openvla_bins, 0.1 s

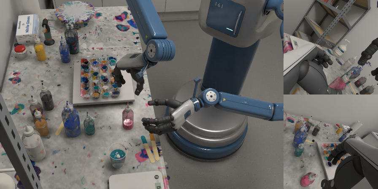R -54 -33 1315, -4 69 72, -79 -46 40, 65, tips 21 23 176, 34 109 178, 9 110 178, -14 57 93, -30 56 84. L 33 78 1364, -96 -3 28, 23 -68 70, 88, tips 21 -12 177, 30 -121 178, 6 -122 178, -18 -122 173, -39 -125 155. Camera 1180, 3 -68 -73

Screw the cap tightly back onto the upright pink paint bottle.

128 128 128 128 128 128 122 128 128 128 128 128 128 128 128 128 128 128 128 128 128 128 129 128 127 128 128 128 166 128 128 128 128 128 128 128 128 128 128 128 128 128 128 128
